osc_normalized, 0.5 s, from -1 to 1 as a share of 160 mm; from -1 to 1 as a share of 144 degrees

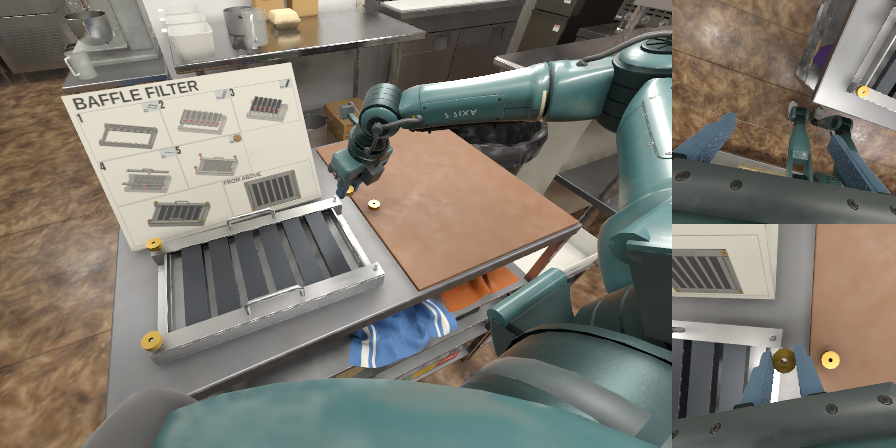R 511 -307 85, 34 5 -94, 16 -99 1, 25. L 337 278 239, 0 1 -100, 0 -100 -1, 110. Base. Head -30 46. Camera 99 -40 488, 60 -35 -72, -50 -87 0

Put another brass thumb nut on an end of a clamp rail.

[-0.006, 0.037, 0.001, 0.000, 0.000, 0.002, 0.99, 0.000, 0.000, 0.000, 0.000, 0.000, 0.000, -1.00, 0.000, 0.000, 0.000, 0.000, 0.000]
